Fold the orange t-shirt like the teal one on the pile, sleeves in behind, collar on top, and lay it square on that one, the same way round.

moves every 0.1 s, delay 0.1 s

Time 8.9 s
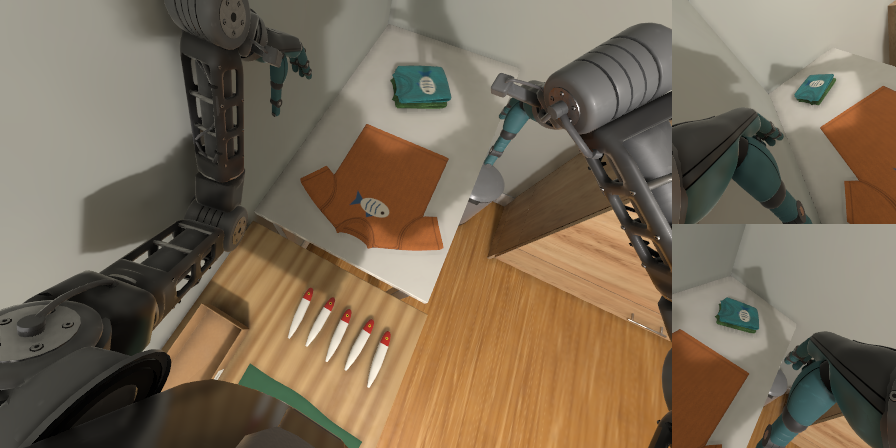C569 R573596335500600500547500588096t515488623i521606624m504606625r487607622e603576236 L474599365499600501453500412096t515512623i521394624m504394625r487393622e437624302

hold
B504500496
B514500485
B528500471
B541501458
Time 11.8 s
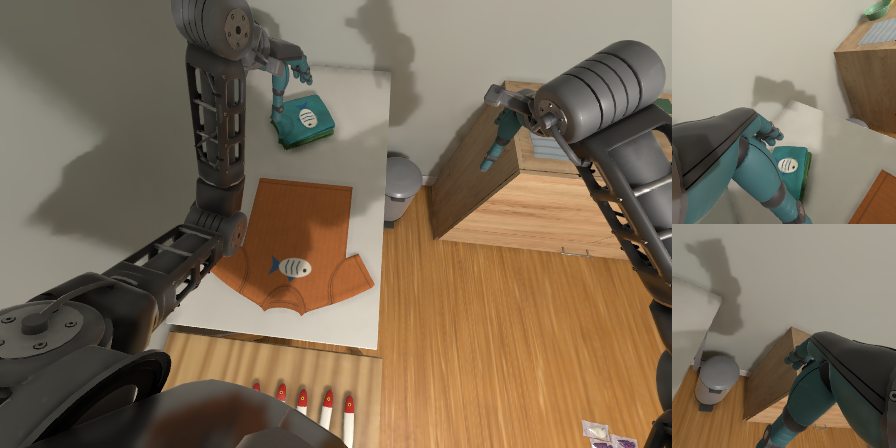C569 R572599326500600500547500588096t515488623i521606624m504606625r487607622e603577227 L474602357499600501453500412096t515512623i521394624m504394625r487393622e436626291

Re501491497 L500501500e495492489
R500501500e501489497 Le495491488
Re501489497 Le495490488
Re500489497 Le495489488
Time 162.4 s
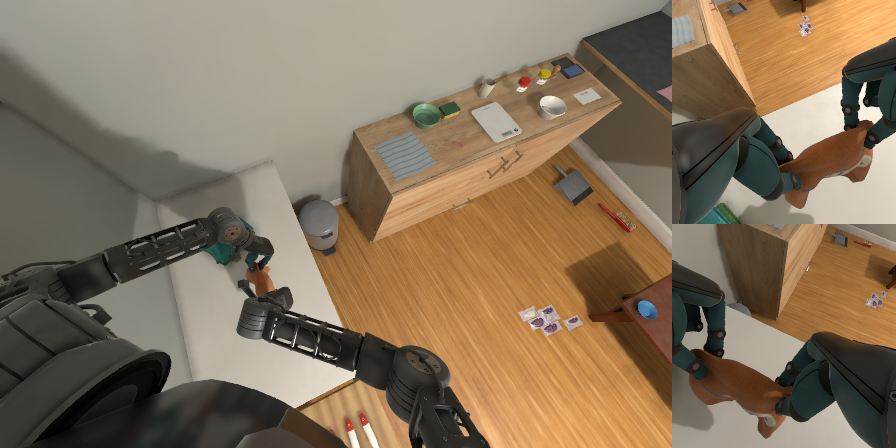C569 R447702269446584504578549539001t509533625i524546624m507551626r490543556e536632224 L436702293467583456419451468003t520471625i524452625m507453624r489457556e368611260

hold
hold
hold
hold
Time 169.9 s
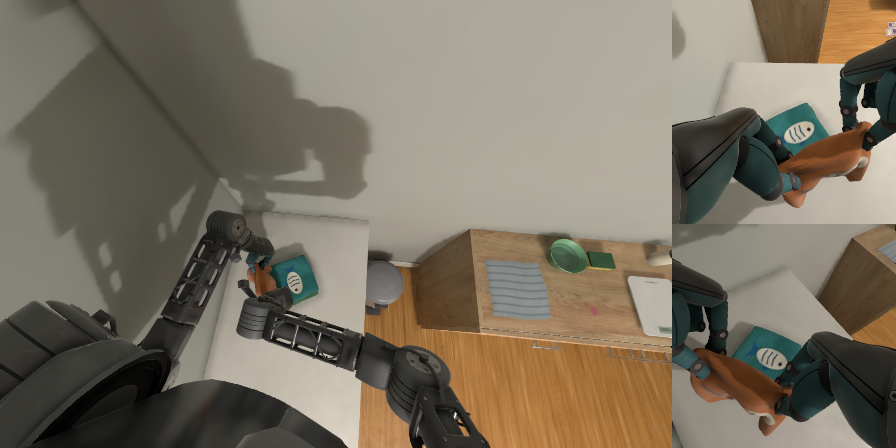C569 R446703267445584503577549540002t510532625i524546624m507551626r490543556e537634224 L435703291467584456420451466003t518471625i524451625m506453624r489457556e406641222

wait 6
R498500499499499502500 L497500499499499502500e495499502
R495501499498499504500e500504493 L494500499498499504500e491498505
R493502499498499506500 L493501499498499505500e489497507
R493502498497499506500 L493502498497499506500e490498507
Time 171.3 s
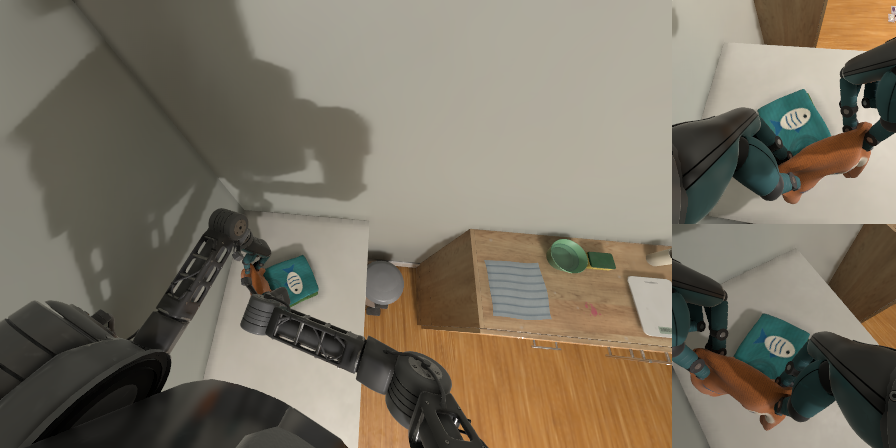C569 R442704266436576497570560538001t510532625i524546624m507551626r490543556e537636220 L430704290459577451427440468003t518471625i524452625m506453624r489457556e401640226

R495505499498500505500 L495505499497500506500
R496507499498500505500 L495507499497501505500
R497508499498500505500e501500501 L497508499498500505500
R497507499498500504500e502499504 L498507499499500504500
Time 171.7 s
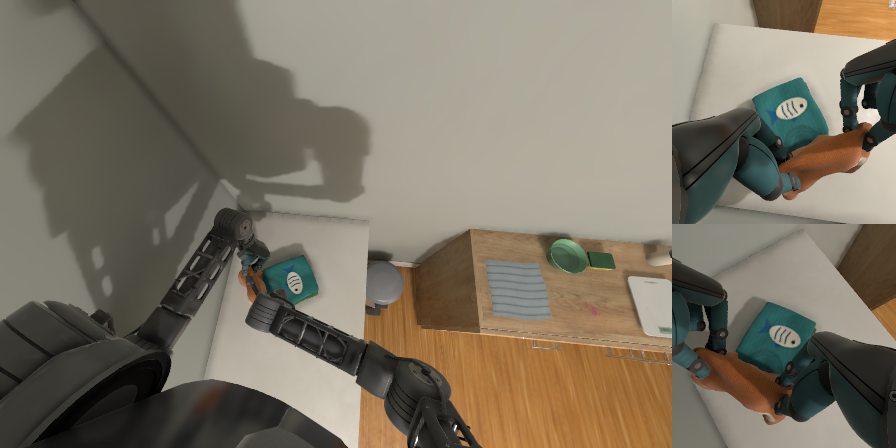C569 R440706265430571494565567536001t510532625i524546624m507551626r490543556e537638218 L428706289453571447432433470003t518471625i524452625m506453624r489457556e401641229

Re501499503 L499504499
R500501500
hold
hold
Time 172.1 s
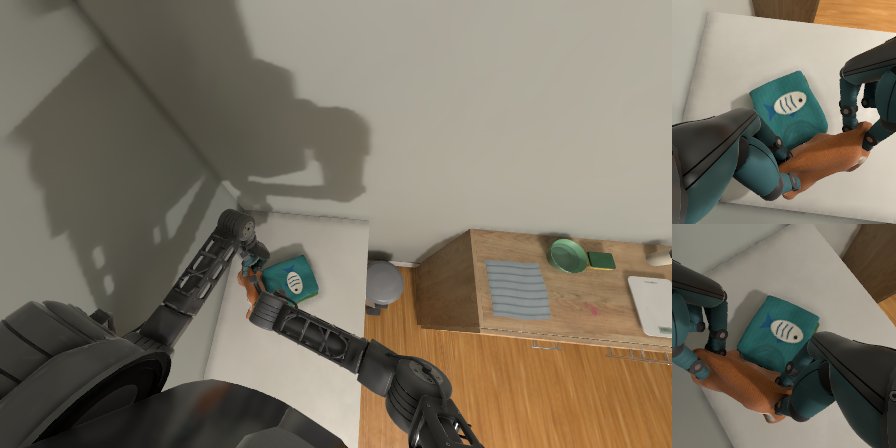C569 R439708265427568493562570535001t510532625i524546624m507551626r490543556e537637219 L427708288450569447435430471003t518471625i524452625m506453624r489457556e401641229

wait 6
R501503501 L502503501
R503507501e499503495 L504507502
R505508502e499503494 L505509503
R506509502 L505508502
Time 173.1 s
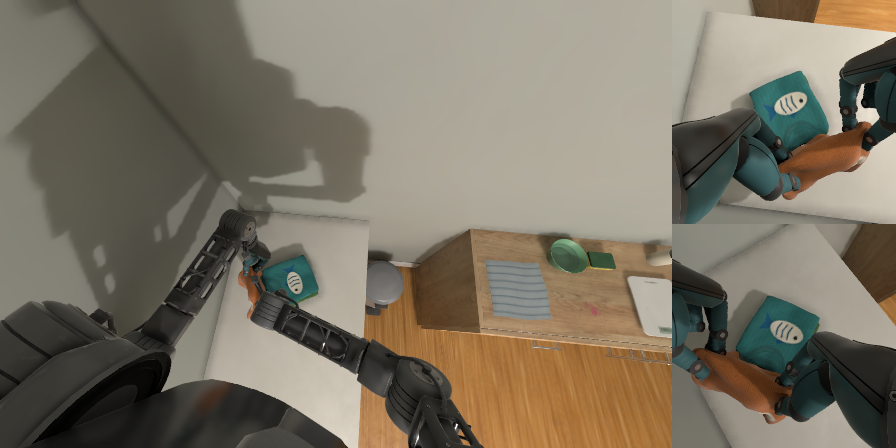C569 R440709265427568493562570535001t510532625i524546624m507551626r490543556e537637218 L428709289451569447435430471003t518471625i524452625m506453624r489457556e402641230

R506509503 L506508503
R507508503e501503495 L507508504
R508507504e501504492 L508507504
R509507504e502504492 L509506504
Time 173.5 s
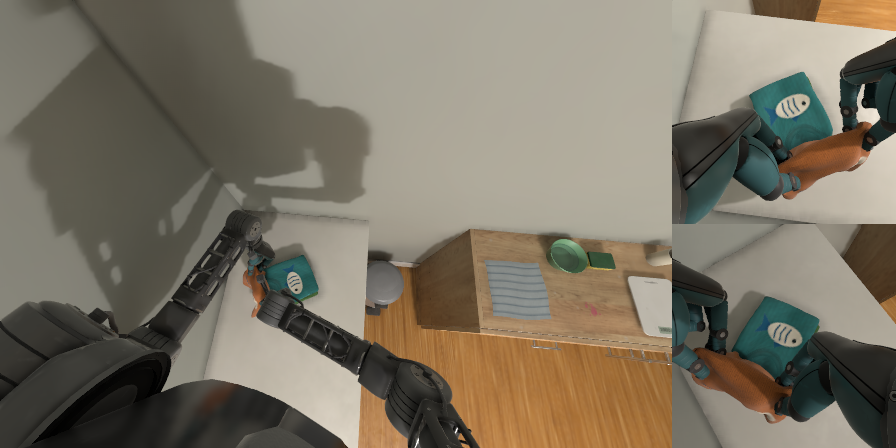C569 R442713267427568493562570535001t510532625i524546624m507551626r490543556e537638217 L431713290451569447435430471003t518471625i524452625m506453624r489457556e404642232

R511506505e503503494 L511506505
R512506505500500501500e504502494 L512506505499500501500
R512506506e506501497 L513506506
R513506506 L513506506
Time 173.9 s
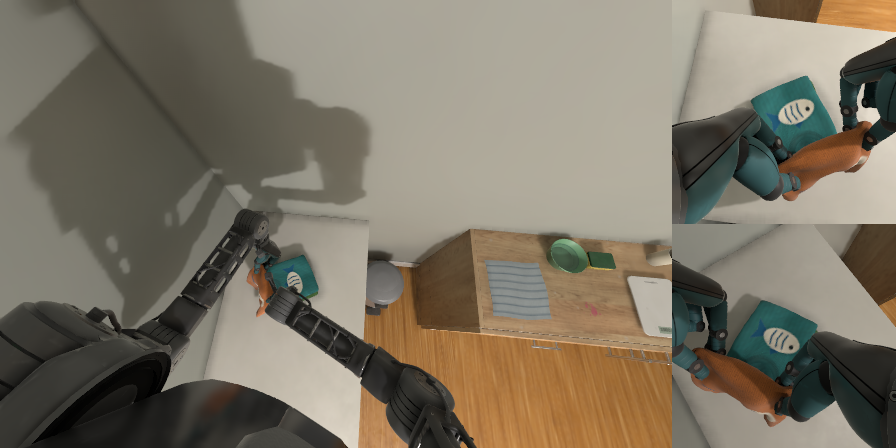C569 R447716269427568493562570535001t510532625i524546624m507551626r490543556e538640214 L435716292450568446435430471003t518471625i524452625m506453624r489457556e408643236

R513506506 L512506506500500501500e504501512
R512506506499500501500 L512506506e499499515
R511507506 L511507507e502500514
R512508506 L512508506e507502511
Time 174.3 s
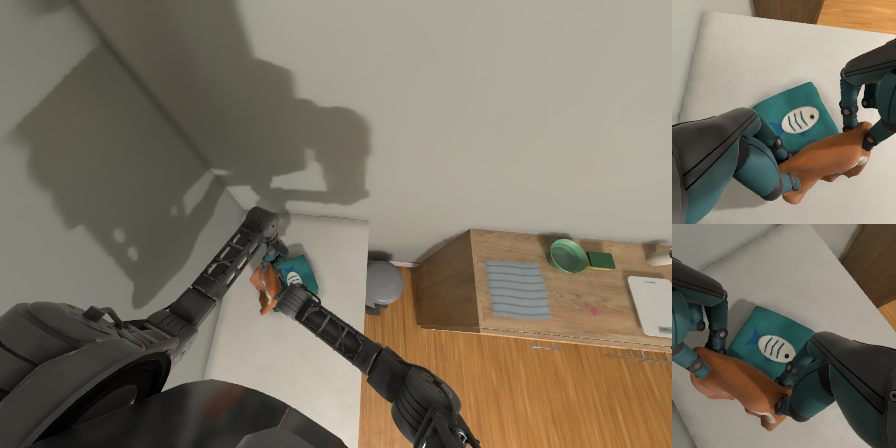C569 R452719271426567492561571534001t510532625i524546624m507551626r490543556e541640214 L440719295449567446436429472003t518471625i524452625m506453624r489457556e410644241

R512509505 L512509505
R512510505500500501500 L511509505500500501500
R512510505 L511510505
R511510505e504497505 L512510505
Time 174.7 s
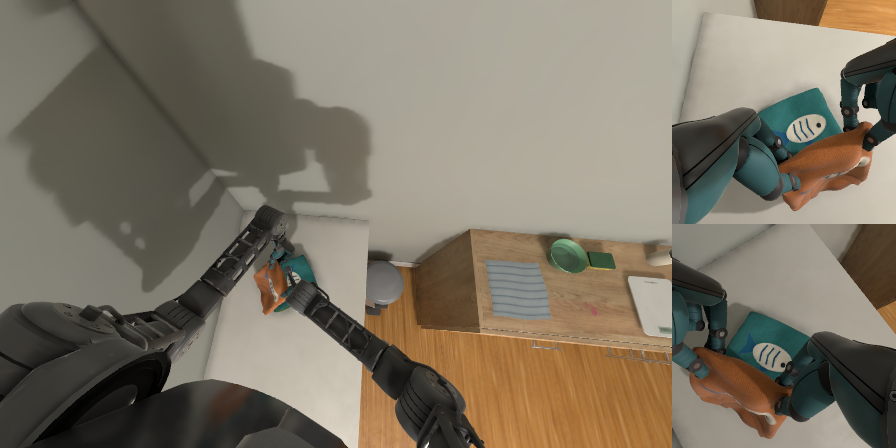C569 R457722274426567492561572534001t510532625i524546624m507551626r490543556e543639214 L445722297449567446436428472003t518471625i524452625m506453624r489457556e413645245

R510510505e503497507 L511510505e506500512
R510510506500500501500 L510510506e502498515
R509511504 L508510505500500501500e504499514
R509510504 L509511504
